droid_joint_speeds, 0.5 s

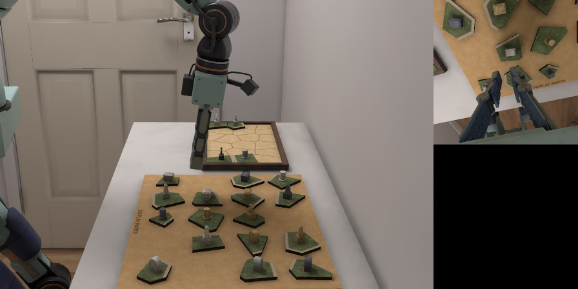R joints 12 38 -11 94 6 57 -16, 486 -173 102, -15 3 -99, -15 -99 -1, 20. Torso joints 367. Base. Camera 331 -1270 553, 16 92 -36, 99 -17 1

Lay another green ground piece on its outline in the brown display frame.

[0.18, -0.09, 0.07, 0.30, -0.64, -0.23, -1.16, 0.86, 0.000, 0.000, 0.000, 0.000]
